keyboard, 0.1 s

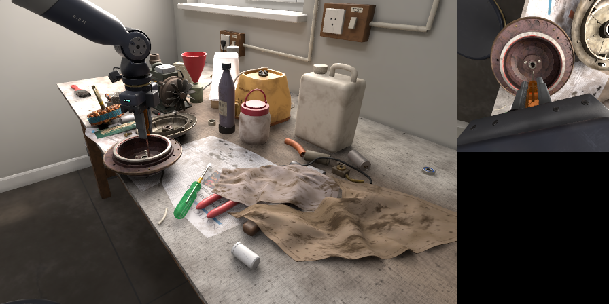R -223 342 715, 0 100 0, 26 0 97, 19. Base. Camera 461, 0 49 87, 100 0 0

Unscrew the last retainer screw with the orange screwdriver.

> r3 q10 x19
